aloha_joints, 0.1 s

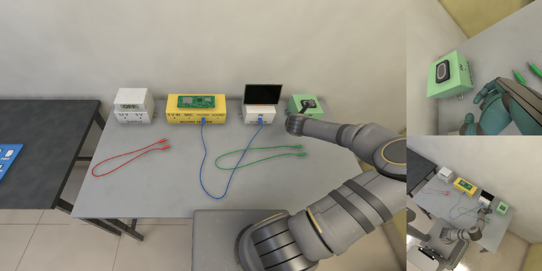R joints 70 51 55 113 53 -32 42, 565 -208 97, 94 9 -32, -18 -66 -73, 12, tips 14 22 90, 15 55 91, 6 37 62. Torso joints 524. Base. Head 0 54. Camera 13 158 707, 59 0 -81, 0 -100 0
[1.228, 0.895, 0.968, 1.965, 0.933, -0.567, 0.738, 0.14, 0.014, 0.022, 0.090, 0.015, 0.055, 0.091, 0.006, 0.037, 0.062, 0.524, 0.000, 0.000, 0.000, 0.000, 0.943]

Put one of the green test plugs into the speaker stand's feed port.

[1.115, 0.903, 0.915, 1.940, 1.025, -0.813, 0.787, 0.16, 0.014, 0.021, 0.091, 0.014, 0.057, 0.092, 0.006, 0.037, 0.063, 0.524, 0.000, 0.000, 0.000, 0.000, 0.943]
